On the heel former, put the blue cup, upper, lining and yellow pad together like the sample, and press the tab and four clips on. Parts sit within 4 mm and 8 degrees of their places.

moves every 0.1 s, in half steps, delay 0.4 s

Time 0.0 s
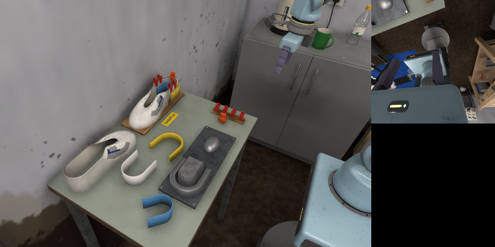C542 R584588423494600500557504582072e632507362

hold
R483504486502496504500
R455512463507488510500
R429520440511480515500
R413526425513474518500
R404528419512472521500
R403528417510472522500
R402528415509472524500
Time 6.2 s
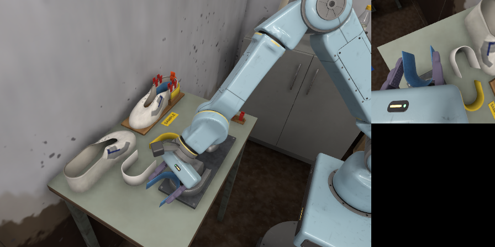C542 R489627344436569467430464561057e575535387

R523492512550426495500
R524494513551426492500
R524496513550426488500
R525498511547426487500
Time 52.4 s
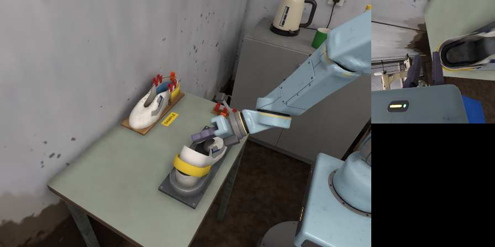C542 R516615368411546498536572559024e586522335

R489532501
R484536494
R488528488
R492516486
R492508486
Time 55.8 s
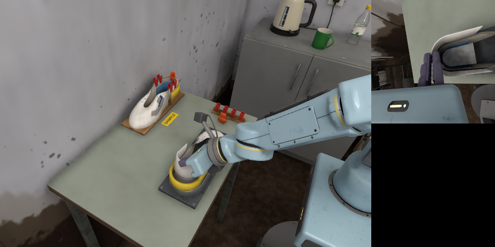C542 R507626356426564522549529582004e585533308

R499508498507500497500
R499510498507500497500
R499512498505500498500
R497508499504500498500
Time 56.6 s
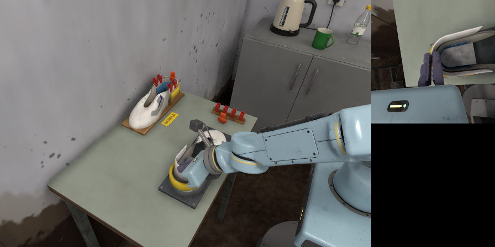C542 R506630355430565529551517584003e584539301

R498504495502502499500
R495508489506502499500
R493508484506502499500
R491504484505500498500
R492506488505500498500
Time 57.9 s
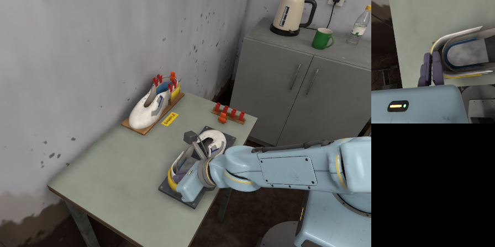C542 R504633351433565536552508585003e584546293

hold
R500500500500500500510
R500500500500500500507
hold
hold
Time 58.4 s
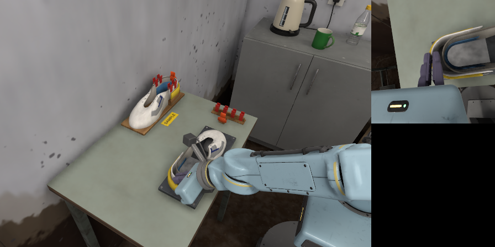C542 R503634351433565536552507585003e584547292

hold
hold
R501480502
R500462500
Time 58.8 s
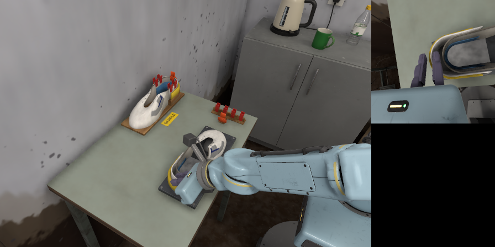C542 R503634351433565536552507585013e584547292

R493468490503502497500
R483492477504504494500
R477508469506504493500
R478518471506504493500
R485544481505502496500
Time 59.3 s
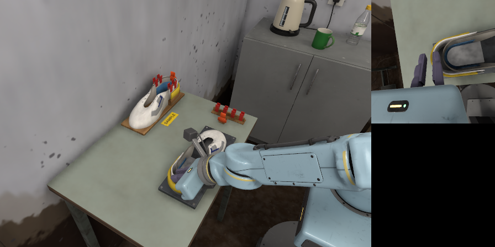C542 R503629350434565537553506585013e587543294

R497562499
R507546515
R513518523
R514502522
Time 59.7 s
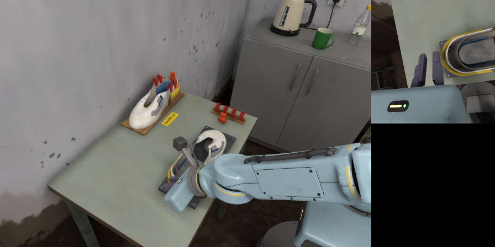C542 R499634345438567541555500583013e584548290

R509500516
R507500510
R504500509
hold
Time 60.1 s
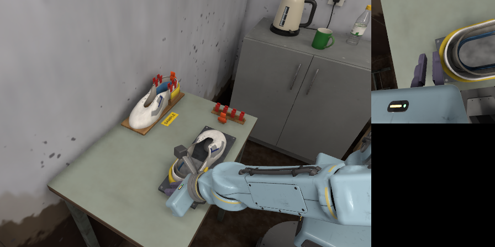C542 R501640348438566541555500583013e582553289

R501500502
hold
hold
hold
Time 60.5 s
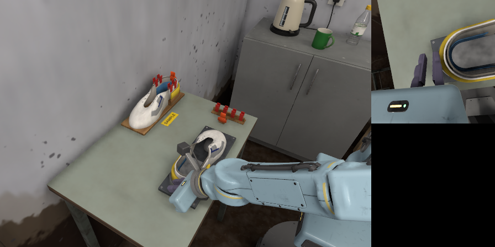C542 R502640350438566541555500583013e581553289

R499500498
R498500495
hold
hold
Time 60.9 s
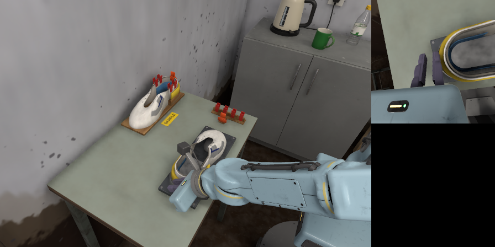C542 R502640350438566541555500583013e581553289

hold
hold
hold
R500470500500500500515
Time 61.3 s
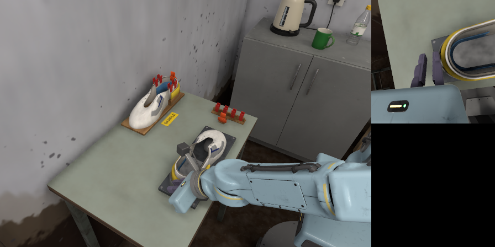C542 R501640349438566541555500583013e581553289

R503440507
R521432541
R539440577503498501500
R554460603503498503500
R558482608502498504500
R560498611502498504500
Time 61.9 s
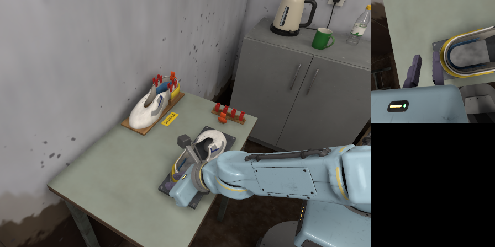C542 R503630353438566541555500583028e585544294

R560506613e457492559
R560510613503498503500e447496572
R558514612502498504500e441502582
R560518613502498504500
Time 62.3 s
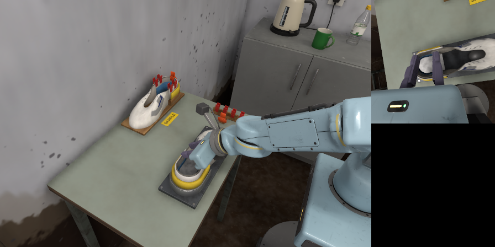C542 R516625375435564541554500584028e583538304

R560520613
R560522611501498502500
R559522610502498504500
R555524607502498504500
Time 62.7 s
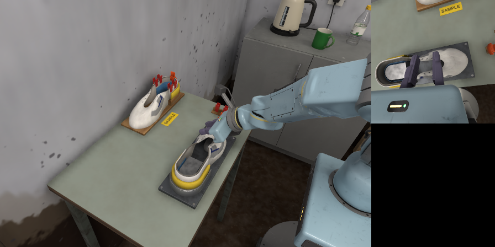C542 R529627400433562541552500585028e571538321

R552524599502498504500
R540518574
R529512548
R513506525
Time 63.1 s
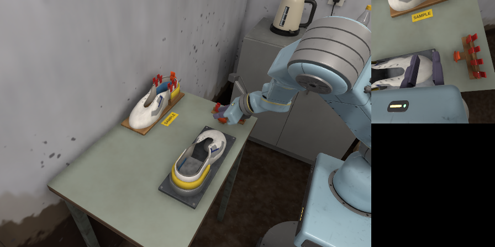C542 R542632423432560541551500586028e559543349

R505502511
R501500502
hold
hold
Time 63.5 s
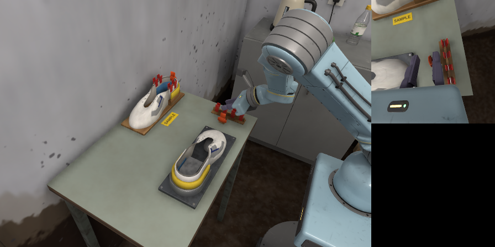C542 R548635435431559541551500586028e557546364

hold
R490518493
R483534486500498500500
R483542486
R491538491
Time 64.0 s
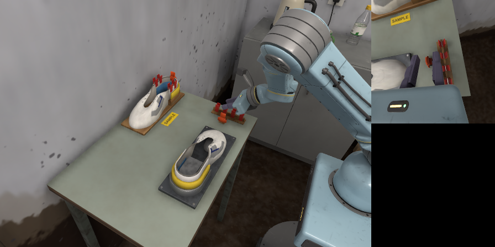C542 R548635435431559541551500586028e557546365

R494532492
R497522493
R498510496
hold
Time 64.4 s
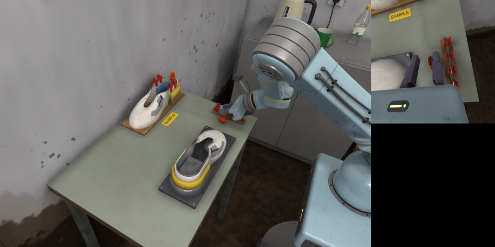C542 R545642433430559540550500587028e552553365

hold
hold
R500500500500500500472
hold
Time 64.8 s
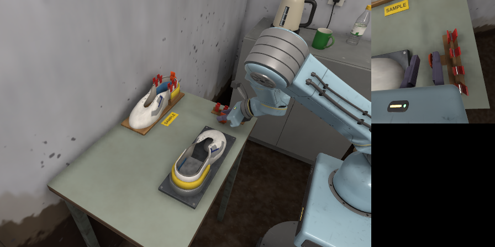C542 R545646432430559540550500587028e551555365

hold
hold
hold
hold
hold
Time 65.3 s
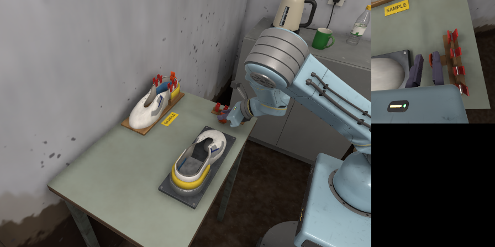C542 R545646432430559540550500587008e551555365

hold
R500478500
R498454496
R489430476e535442438
R473414451e555424404
